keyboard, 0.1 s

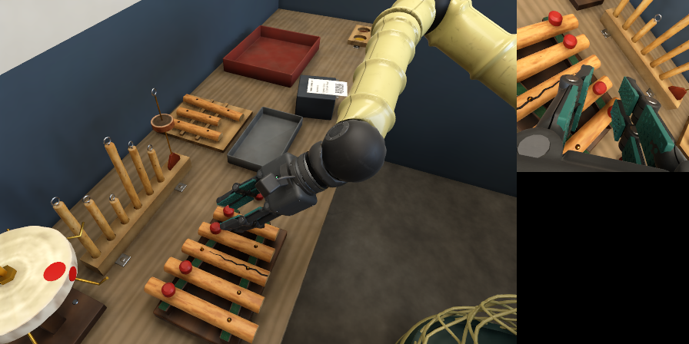R -42 459 328, -75 66 2, -19 -25 95, 34. Base. Camera 592, 0 73 68, 100 0 0

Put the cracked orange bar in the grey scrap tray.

> a2 r1 s7 k1 e4 j1
